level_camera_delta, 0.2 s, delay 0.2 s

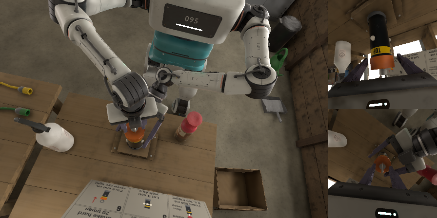R -29 589 190, 0 100 0, 97 0 24, 50. L -38 660 174, -44 53 -73, 86 0 -51, 110. Base. Camera 845, 12 91 41, 99 -13 0

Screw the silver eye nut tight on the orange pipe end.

R494465503500500500500 L503496506500500500500 B500500500
